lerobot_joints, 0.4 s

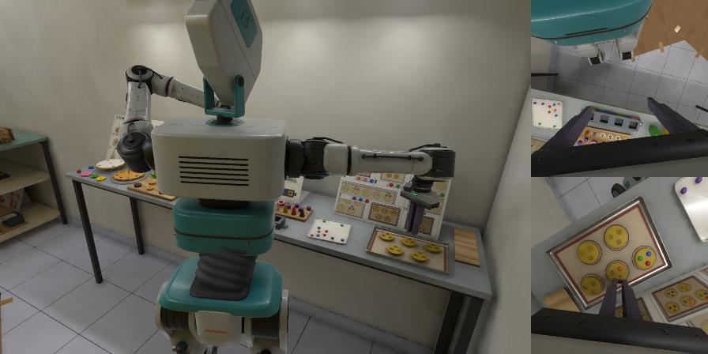R joints 62 91 -82 78 95 -71 44, 333 -639 57, 0 0 -100, 85 53 0, 11. L joints 125 20 -104 122 -62 73 -87, 300 41 244, 0 0 -100, 0 100 0, 128. Torso joints 391. Base. Camera -758 -194 688, 92 9 -38, 10 -99 1
{"right_j1.pos": 62.0, "right_j2.pos": 91.4, "right_j3.pos": -81.6, "right_j4.pos": 78.4, "right_j5.pos": 94.7, "right_j6.pos": -71.0, "right_j7.pos": 44.4, "right_grip.pos": 9, "left_j1.pos": 124.7, "left_j2.pos": 20.5, "left_j3.pos": -104.3, "left_j4.pos": 121.7, "left_j5.pos": -62.1, "left_j6.pos": 73.1, "left_j7.pos": -87.0, "left_grip.pos": 100, "t1.pos": 391.1, "forward.pos": 0.0, "left.pos": 0.0, "turn_left.pos": 0.0}

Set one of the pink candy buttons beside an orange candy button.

{"right_j1.pos": 60.4, "right_j2.pos": 90.3, "right_j3.pos": -82.7, "right_j4.pos": 77.2, "right_j5.pos": 95.2, "right_j6.pos": -68.4, "right_j7.pos": 44.1, "right_grip.pos": 7, "left_j1.pos": 124.7, "left_j2.pos": 20.5, "left_j3.pos": -104.3, "left_j4.pos": 121.8, "left_j5.pos": -62.1, "left_j6.pos": 73.1, "left_j7.pos": -87.0, "left_grip.pos": 100, "t1.pos": 391.1, "forward.pos": 0.0, "left.pos": 0.0, "turn_left.pos": 0.0}
